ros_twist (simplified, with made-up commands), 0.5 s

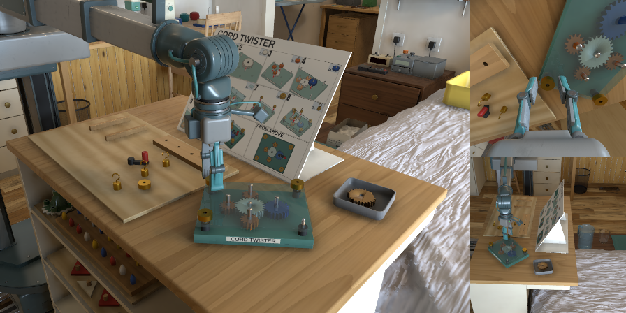R 861 67 57, 0 0 -100, 89 -45 0, 38. Base. Camera 1342 -390 430, -61 66 -44, 73 69 2

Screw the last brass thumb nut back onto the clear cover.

twist: {linear: {x: -0.061, y: -0.036, z: 0.059}, angular: {x: 0.00, y: 0.00, z: 1.04}}
gripper: {position: 0.038}
cmd_vel: {linear: {x: 0.000, y: 0.000}, angular: {z: 0.000}}
